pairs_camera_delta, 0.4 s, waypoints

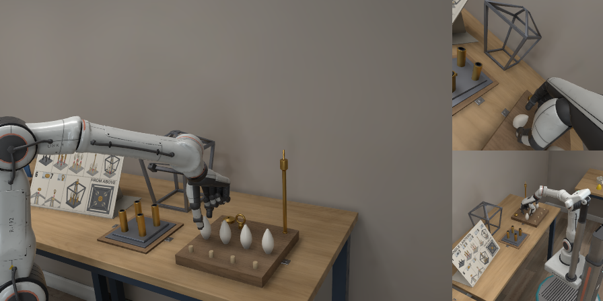R -65 206 1346, 6 95 32, 34 -32 89, 30, tips 22 31 176, 22 102 178, 9 62 105, -14 57 93, -31 55 84. Base. Camera 680, -6 -95 -31

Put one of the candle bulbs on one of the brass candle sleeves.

position x=+1 y=+6 z=+2 rotation rx=+0.0 ry=+0.0 rz=-0.1 grip=-2 thumb thumb_x=+0 thumb_y=+2 thumb_z=+0 index index_x=+0 index_y=-2 index_z=+0 middle middle_x=+0 middle_y=+0 middle_z=+0 ring ring_x=+0 ring_y=+0 ring_z=-1 little little_x=+0 little_y=+0 little_z=+0 | base forward=+0 left=-1 turn_left=+0.0
